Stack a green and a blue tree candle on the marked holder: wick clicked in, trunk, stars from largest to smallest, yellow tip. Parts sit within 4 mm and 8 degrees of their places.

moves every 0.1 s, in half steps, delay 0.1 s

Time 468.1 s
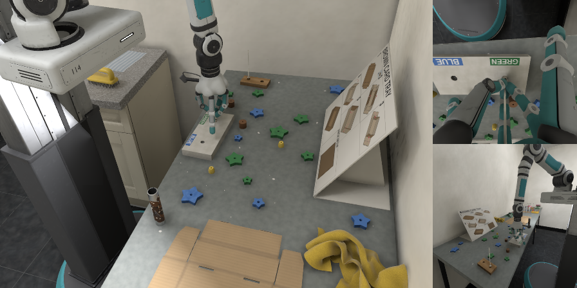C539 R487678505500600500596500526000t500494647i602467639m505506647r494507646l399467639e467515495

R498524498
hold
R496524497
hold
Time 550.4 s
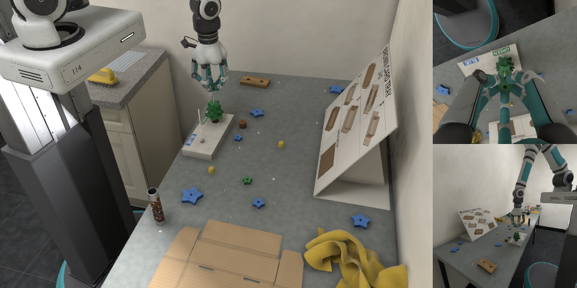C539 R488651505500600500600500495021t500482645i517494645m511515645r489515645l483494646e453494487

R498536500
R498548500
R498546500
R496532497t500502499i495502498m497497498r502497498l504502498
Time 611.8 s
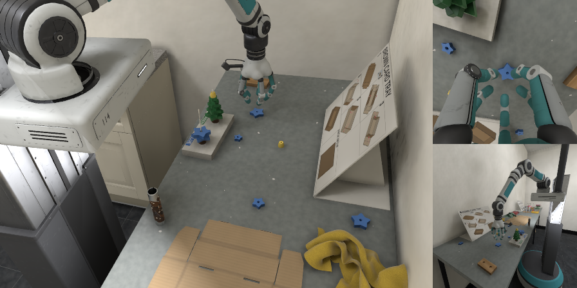C539 R524674519500600499584501554046t500469646i530490647m519525646r482525647l470490647e478535467

R500510502
hold
R498498498500498500500
R498498498
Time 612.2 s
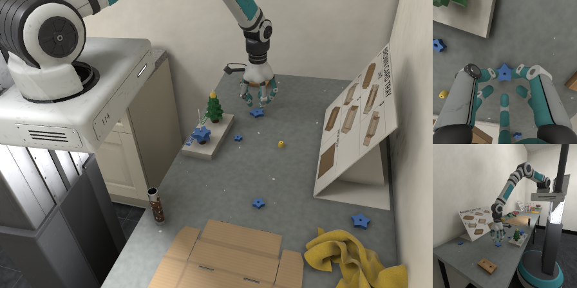C539 R525677520500600500584500554046t500469646i530490647m519525646r482525647l470490647e479539468

hold
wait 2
R496496499
hold
hold
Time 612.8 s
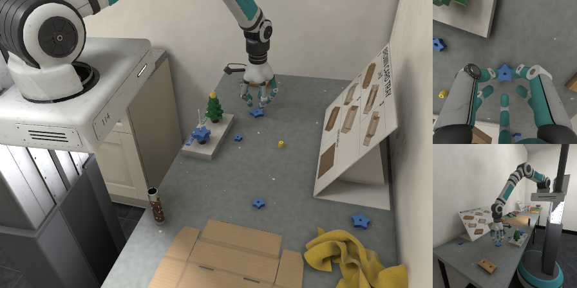C539 R525677520500600500584500555046t500469646i530490647m519525646r482525647l470490647e479539468

hold
R496512497
R496530497500498500500
R496544499
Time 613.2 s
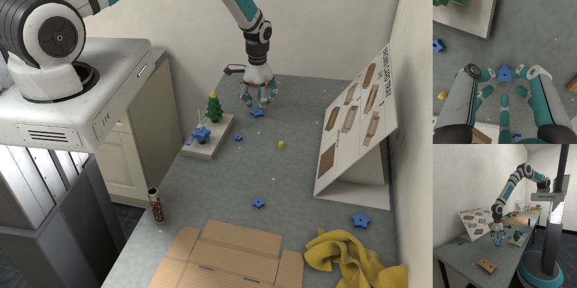C539 R524679520500600500583500555046t500469646i530490647m519525646r482525647l470490647e479540468

R498544500500498498500
R498534500
R498522500t500501501i498501500m499500501r502499500l503501500
R498510498t500504501i495502500m497497501r503496500l506502500
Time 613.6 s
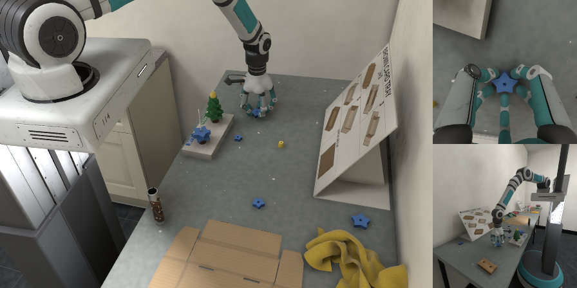C539 R525688521500600500583500556046t500469646i530490647m519525646r482525647l470490647e479548469

Rt500505500m497497500r503496500
R498500498t500506500i495502500m497495500r503495500l506502500
Rt500505500i495501500m496495500r503496500
Rt500503499i495501498m497496498r503496498l505502498
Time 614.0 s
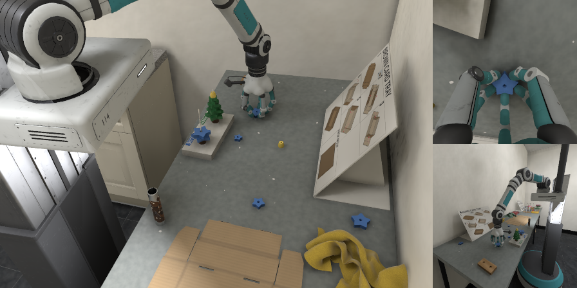C539 R525688520500600500583500556035t500475647i524492647m515521647r485520647l476492647e479549469

Rt500506497i491503496m495493496r505493496l509503496
R496498497m496494496
R496486497i493502497
R496468497
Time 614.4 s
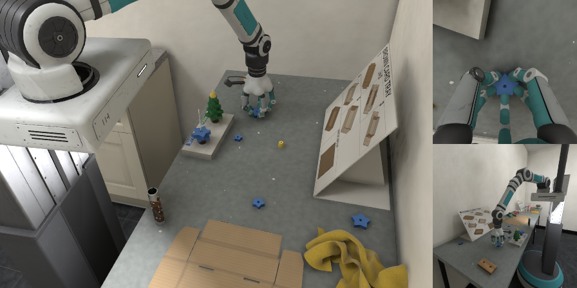C539 R524688520500600500583500556031t500476646i523493646m514519646r486519646l478493646e479548469

R489444492t500504498
R479426480m497496498
R463416468
R450416456
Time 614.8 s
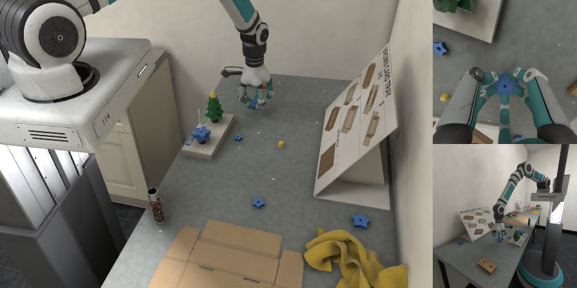C539 R522676518501600500583499556031t500476646i523493646m514519646r486519646l478493646e478538468

R442420446
R436426441
R432432441500502502500
R431436438
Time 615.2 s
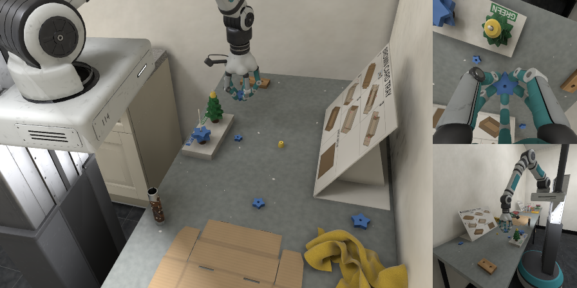C539 R509660507501600500583499556031t500476646i523493646m514519646r486519646l478493646e472516462

R429438436
R429440436
R427442434
R427446434
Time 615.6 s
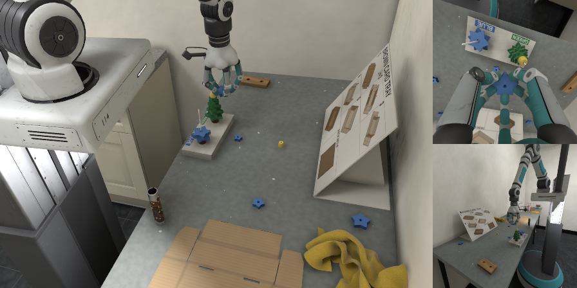C539 R494647493501600501583499555031t500476646i523493646m514519646r486519646l478493646e462498454

R435452439
R442460446
R454468458
R468478471
